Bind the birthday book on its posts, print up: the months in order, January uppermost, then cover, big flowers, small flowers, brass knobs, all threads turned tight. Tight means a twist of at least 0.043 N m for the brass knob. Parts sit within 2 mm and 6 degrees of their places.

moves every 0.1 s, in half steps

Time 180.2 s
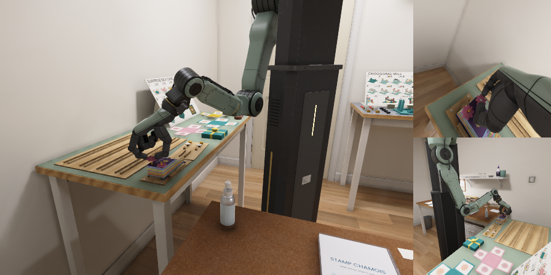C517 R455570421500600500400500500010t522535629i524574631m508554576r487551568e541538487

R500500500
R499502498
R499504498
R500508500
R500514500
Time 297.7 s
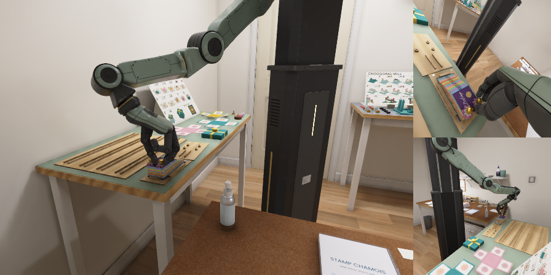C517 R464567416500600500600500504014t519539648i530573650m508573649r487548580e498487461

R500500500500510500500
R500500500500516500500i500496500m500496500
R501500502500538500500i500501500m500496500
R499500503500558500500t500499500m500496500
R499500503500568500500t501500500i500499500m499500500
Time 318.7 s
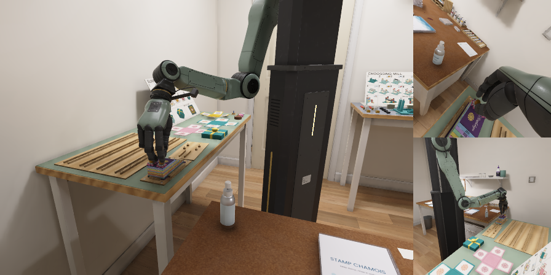C517 R464565416499600500485500401015t519539649i530573650m508573650r487548580e537521494

R498500501500432500500
R498500501502430499500
R497500499502430499500
R499500498502430499500
R499500498502430499500
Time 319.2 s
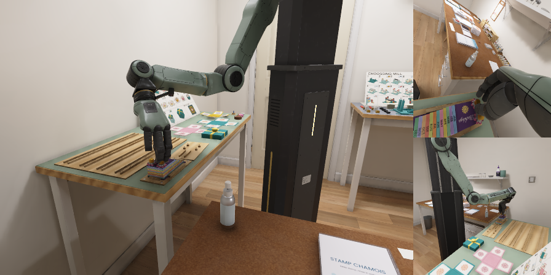C517 R464565416499600499549500413015t519539649i530573650m508573650r487548580e520513486

R500500500502432499500
R500500500502432499500
R500500500502430499500
R499502498502430499500
R501506497503432501500
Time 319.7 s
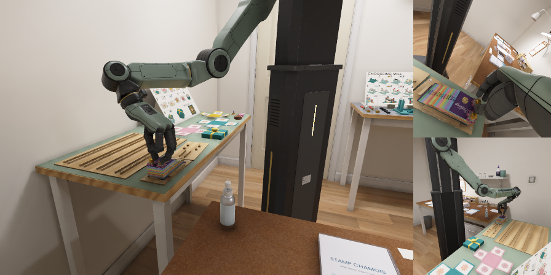C517 R464565416500600499593500462015t519539649i530573650m508573650r487548580e505499473

R501508497501432502500
R502508499500434500500
R500506500500450500500
R500502500501476502500
hold
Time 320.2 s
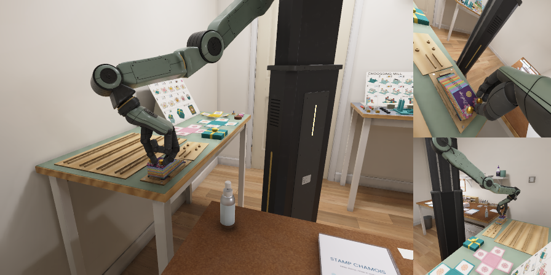C517 R464567416500600500600500505015t519539649i530573650m508573650r487548580e498487461

hold
R501500502500504500500t500502500i500499500m501499500
R503500501500506500500t500505500i500495500m501496500
R502500499500510500500
R500500500500518500500t500505500i500495500m500495500
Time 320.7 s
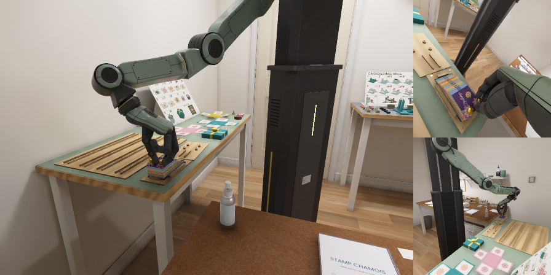C517 R464567416499600500600501498008t519542649i531570650m509570650r487548580e499488462

R501500502500538500500t500499500i500500499m500495500
R499500503500558500500m500495500
R499502503499568498500t501505498i500497499m499500499
R501502502499570498500t502510497i499495499m499499498r500501498
R501500502498570501500t502513497i499494499m499497498r500500496
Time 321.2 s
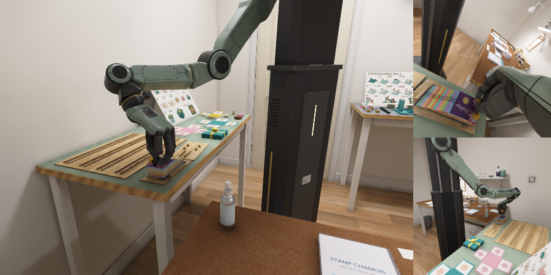C517 R464567416500600500587500450006t519543648i531569650m508568649r487548579e506501474

R501500502498570501500
R501500502498570501500i499494498r500500496
R501500502500570500500r500500497
R503502501500570500500t502509497i499493498r500500497
R503502501498570501500r500501497
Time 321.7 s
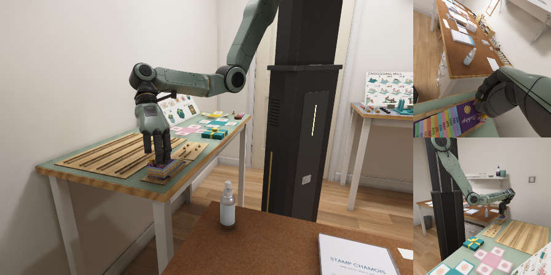C517 R464567416500600501537501407004t518545649i531569650m508567649r487548573e522514486

R503500501498570501500
R503502501498570501500r500501497
R503502501498570501500
R502500499498568501500r500501497
R502502499501564502500
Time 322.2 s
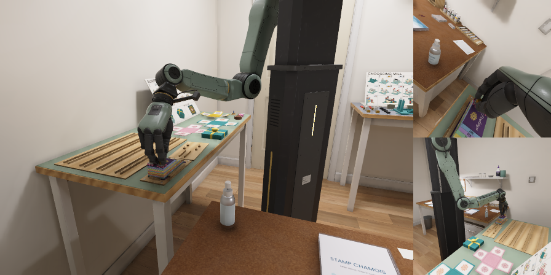C517 R465567416500600500465500406004t518544648i531568650m508567649r487550569e539521495

R502502499501562502500
R502500499501560502500i498494498r500501499
R502500499499558503500
R502502499498558501500
R501502497500558500500
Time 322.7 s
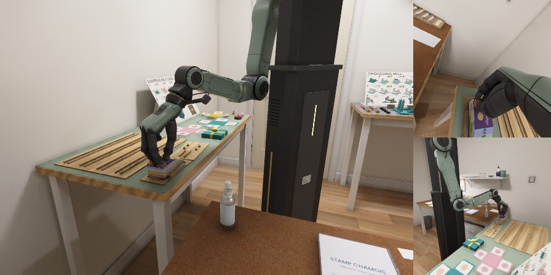C517 R465567416500600499420500440004t518544648i531568650m508567649r487551567e547523498

R501500497503558501500
R501500497501560502500
R499502498501560502500
R499500498503562501500
R499500498502566499500
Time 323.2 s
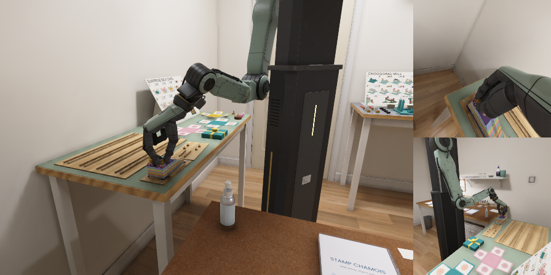C517 R465567416500600499400500494004t518544648i531568650m508567649r487551567e547522492

R499502498500570500500
R499500498503570501500
R501500497503570501500
R501502497502570499500
R499500498502550499500
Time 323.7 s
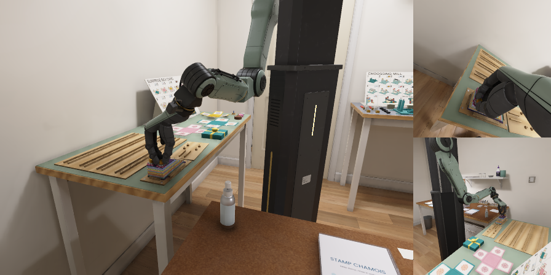C517 R465567416499600499415500552004t518544648i531568650m508567649r487551567e540517476

R499500498502522499500t504509497i498493497m500499499
R500500500
hold
Rt503507498i499494498
R500500500502498499500t501504499i500497499m500499500
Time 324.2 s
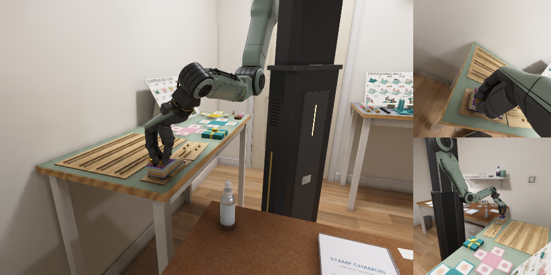C517 R465567416499600499420500560004t519544648i530568650m508567649r487551567e538515473

R500500500502496499500t499500500i500499500m500501500
R500500500500492500500t500499500i500501500
R500500500500486500500m500501500
R500498500500468500500t501499500i499501500m500502500
R500494500500446500500t500499500i499502500m500503500
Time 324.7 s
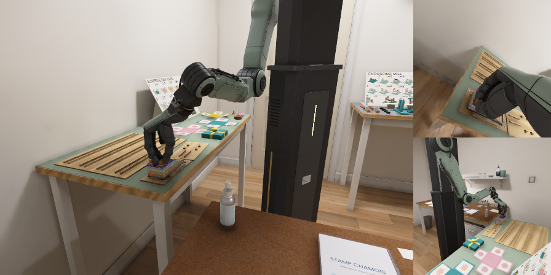C517 R465567416500600500412500548008t518542648i531570650m507568649r487551567e540517477

R501490502498434501500t500497500i500503500m500504500
R502488503498432501500t500498500
R499492503500432500500t500498500m500502501r500498504
R498496501500434500500t501499500m500502501r500497507
R498500501498436501500r500498509
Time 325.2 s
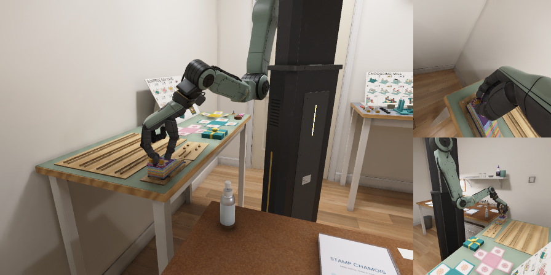C517 R465565416500600501402500480014t519539648i531573650m508573650r487549573e546522491

R501500502498438501500m501501500r500499507
R501500502498440501500r500500505
R499500503500442500500r500500503
R499500503500442500500
R498500501499442498500
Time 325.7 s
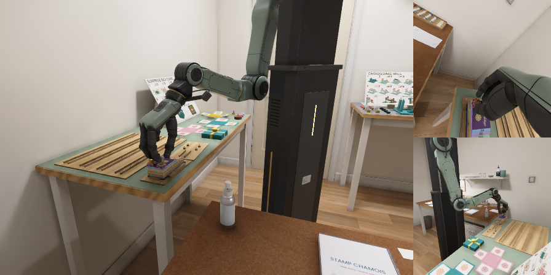C517 R465565416499600500425500434015t519539648i531573650m508573650r487549579e547523497

R498502501499442498500
R498500501500442500500
R498500501500440500500
R498500501500438500500
R497500499500434500500
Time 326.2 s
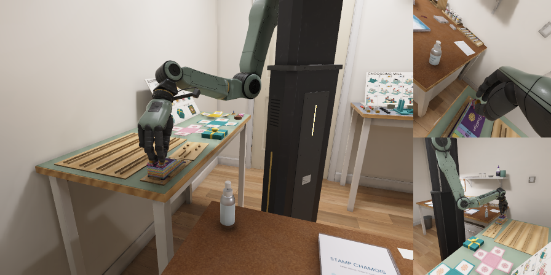C517 R465565416499600500479499402015t519539648i531573650m508574650r487549579e539521495

R498500501502432499500
R498500501502430499500
R500500500502430499500
R500500500502432499500
R499500498502432499500
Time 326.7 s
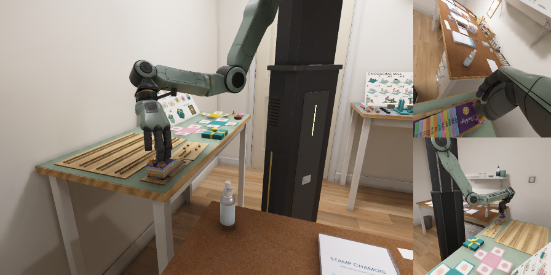C517 R464565416499600499538500408015t519539648i531573650m509574650r487549579e522514487

R499500498502430499500
R499500498502430499500
R499500498502430499500
R500500500502432499500
R500504500500432500500
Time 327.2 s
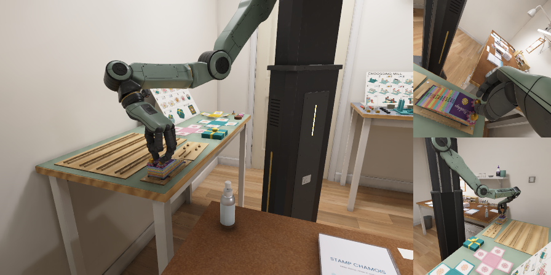C517 R464565416500600499590500457015t519539648i531573650m509574650r487549579e506501474

R500508500501432502500
R501510497503430501500
R501508497503438501500
R502502499500466500500
hold
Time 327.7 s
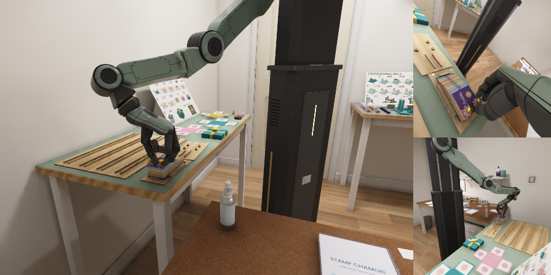C517 R464567416500600500600500505015t519539648i531573650m509574650r487549579e498487461

hold
hold
R499502498501504502500t500501500i500497500m500498500
R497502499500506500500t500504500i500495500m500495500
R498500501500510500500i500495500
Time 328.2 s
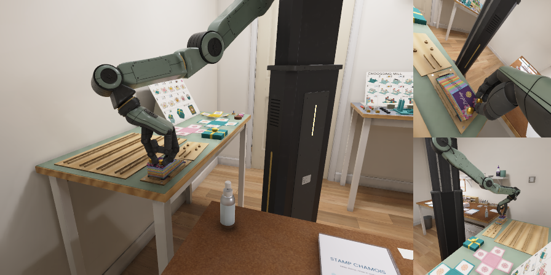C517 R464567416500600500600500501010t519541648i531570650m509570650r487549579e498487461

R498498501500516500500t500504500i500494500m500495500
R501500502500538500500t500499500i500498500m500499500
R501500502500560500500t501503499i499497499m499498499
R499500503498568501500t501507498i499497498m499497498r500500497
R499500503498568501500t502510497i499496498m499496498
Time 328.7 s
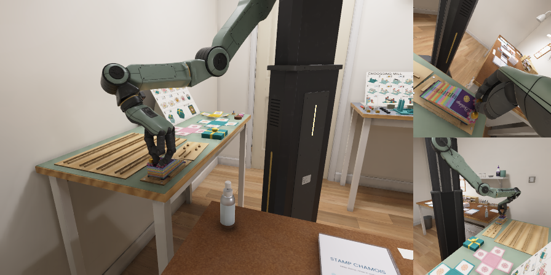C517 R464567416499600500592501462006t519543648i531568650m508569650r487549579e504498471

R500500500499570498500i499495498m500496498r500500496
R500500500499570498500i499494498m500496498r500500497
R501500502498570501500r500500497
R503500501498568501500t501508498r500500497
R503500501498568501500r500501497
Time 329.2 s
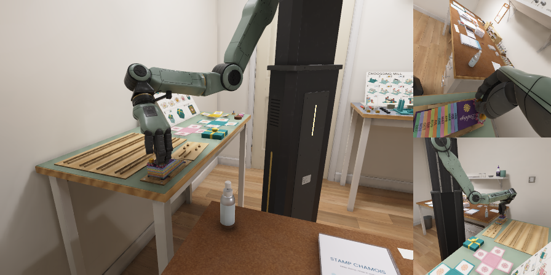C517 R464567416500600500543500410005t520544648i531568650m508568649r487549573e518512485

R501500502500568500500
R502500499500570500500m500497499r500501497
R502500499498570501500
R503500501498568501500t501509497r500501497
R503500501500568500500
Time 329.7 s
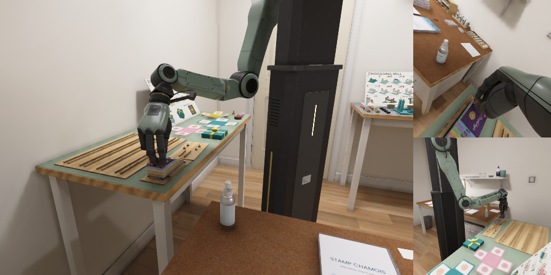C517 R464567416500600500477500403004t519544648i531567650m508568649r487550569e536520494

R502500499500564500500
R502500499499562503500r500501499
R502500499501560502500
R502500499500558500500
R502500499500558500500
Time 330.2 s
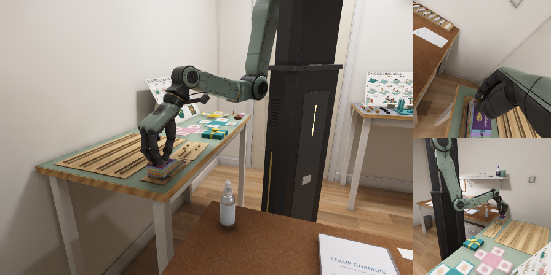C517 R465567416500600500431500428004t519544648i531567650m508568649r487551567e546523497

R502500499500558500500
R502500499500558500500
R502500499501558502500
R501500497501558502500
R501500497502562499500
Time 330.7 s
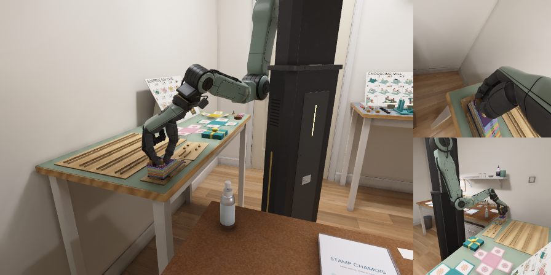C517 R465567416499600499402499482004t519544648i531567650m508568649r487551567e548523494

R499500498502568499500
R499500498500570500500
R502500499500570500500
R501500497501570497500
R499500498501568497500
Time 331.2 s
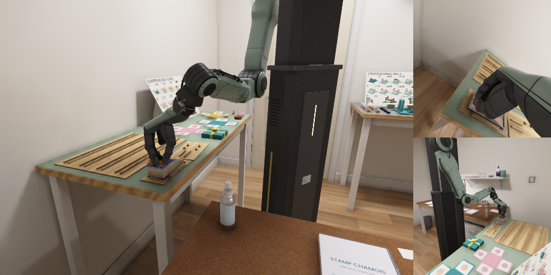C517 R465567416499600499409500540004t519544648i531567650m508568649r487551567e542518480

R500500500502550499500
R500500500502522499500
hold
Rt501505499i499496499m500498499
R500500500502500499500
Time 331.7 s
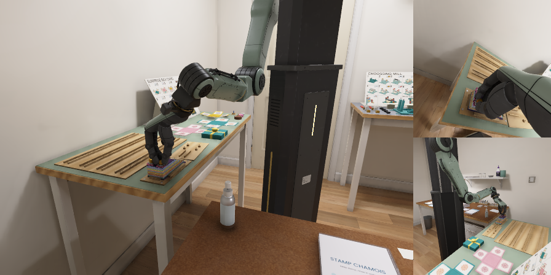C517 R465567416499600499420500560005t519543648i531567650m508568649r487551567e538515474

Rt500503499i499498499m500499499
R500500500500498500500t500501500i500500499m500500501
R500500500500492500500t500500499i500501500m500501500
R501500502500486500500i500501500
R501498502500468500500t500499499i500501500m500501499
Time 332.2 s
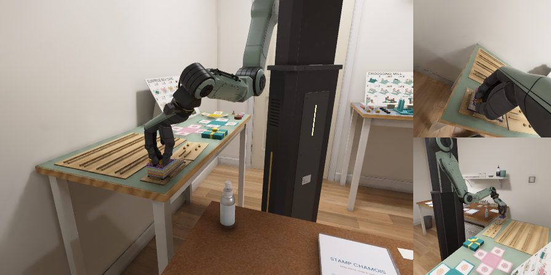C517 R465567416499600500415500553007t519542648i531569650m508569649r487551567e539516475

R500492500500446500500t500498500i500501500m500502500
R501488502500434500500t500497500i500503500m500504500
R501488502500432500500t500498500
R499492503500432500500t500499501i500503500r500498504
R499498503498434501500r500499506
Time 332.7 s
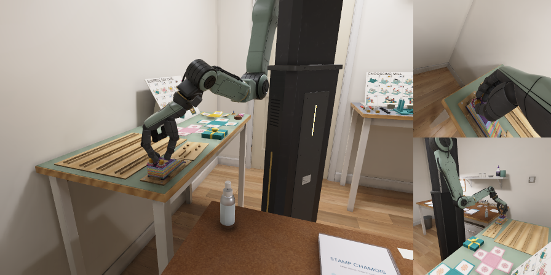C517 R465565416500600501400500492014t519540648i531573650m508573649r487550569e545521489

R499500503498436501500t501499501r500499508
R499500503500438500500r500499507
R501500502500440500500i499500500r500499506
R500500500497442499500r500499504
R498500501499442498500
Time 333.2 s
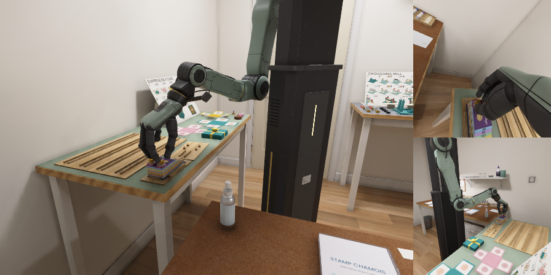C517 R465565416500600500421500438015t520539649i531573650m508573649r487549579e547523497

R498502501500442500500
R498502501500442500500
R498500501500442500500
R498500501499440498500
R498500501499436498500
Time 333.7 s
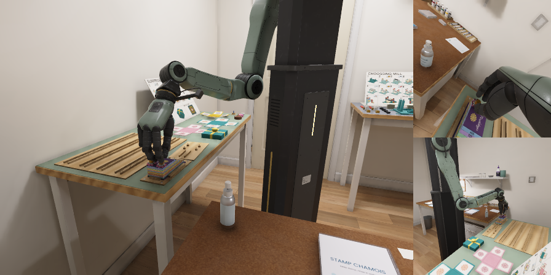C517 R465565416499600500461500408015t520539649i530573650m508573649r487549580e541522496

R498500501500434500500
R498500501502432499500
R500500500502430499500
R499500498502430499500
R497500499502432499500
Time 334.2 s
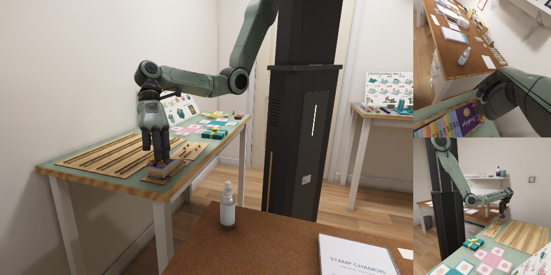C517 R464565416499600499526500403015t520539649i530573650m508573649r487549580e525516489

R498500501502432499500
R500500500502430499500
R501498497502430499500
R499498498502432499500
R500500500502432499500
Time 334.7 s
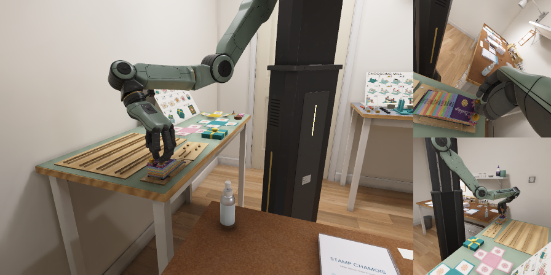C517 R464565416500600499580500440015t520539649i530573650m508573649r487549580e509504477

R500504500501430502500
R499508498501430502500
R501510497502432499500
R501508497502440499500
R502504499501466502500
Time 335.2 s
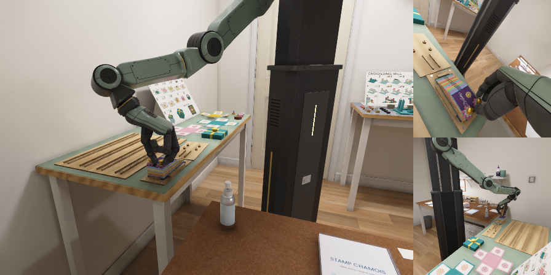C517 R464567416500600500600500503015t520539649i530573650m508573649r487549580e498487461

hold
R501500502500500500500
hold
hold
hold
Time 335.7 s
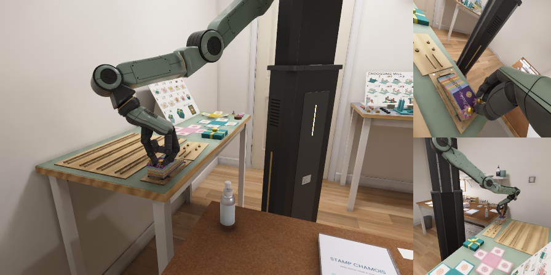C517 R464567416500600500600500505015t520539649i530573650m508573649r487549580e498486460

R499500498500504500500t500501500i500499500
R497500499500506500500t500504500i500496500m500497500
R498500501500510500500t500505500i500495500m500496500
R500500500500516500500t500505500i500495500
R500500500500536500500t500505500i500500499m500496501
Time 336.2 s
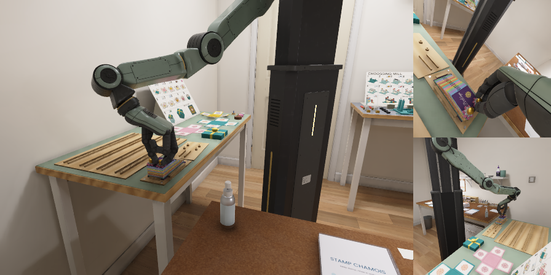C517 R464567415500600500600500493008t520543649i531570651m508569649r487549580e498488462

R499500503498558501500t500499500m500496501
R499500503498568501500i500501499m500495500
R501500502500570500500t500501499m500497499
R501500502500570500500t500507498i499498499m500498498r500500499
R501502502497570499500t501511497i499496499m500497497r500500497
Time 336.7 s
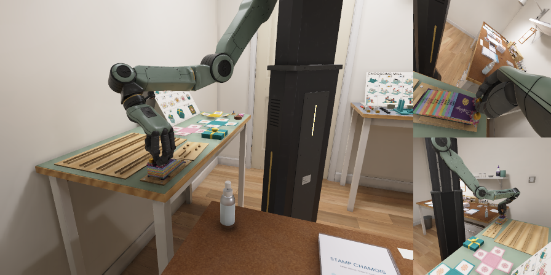C517 R463567416500600501575501434006t519544649i531571649m508566650r487549579e508504476

R501502502497570499500t501512497i499495499m500496498r500500496
R502500503500570500500
R503500501500570500500r500500497
R504502499498570501500i499494498r500500497
R503502501498570501500r500500497
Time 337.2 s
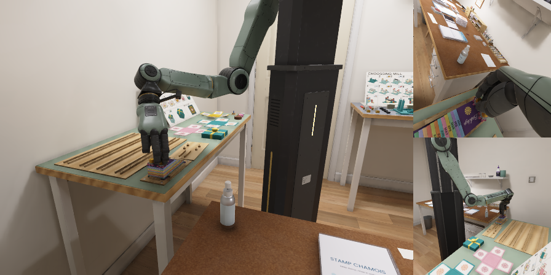C517 R464567416500600500517500401003t518545649i531571650m508564649r487549574e525516489

R502502499498568501500t503510497r500501497
R503502498501568502500r500501497
R503502498501568502500
R501502497498566501500r500501497
R501502497498562501500
